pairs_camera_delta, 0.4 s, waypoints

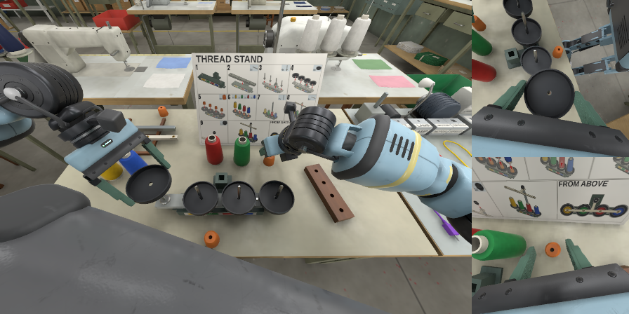R 117 -22 508, -14 13 98, 96 -22 17, 58. L -191 52 341, 43 72 55, -49 69 -53, 91. Base. Head 17 53. Camera 1221, 0 -60 -80

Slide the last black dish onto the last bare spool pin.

R: position x=+0 y=+21 z=+28 rotation rx=+0.0 ry=+0.3 rz=+0.4 | L: position x=-1 y=+6 z=+11 rotation rx=-0.2 ry=-0.1 rz=+0.0 grip=-16 | base forward=+0 left=+0 turn_left=+0.0
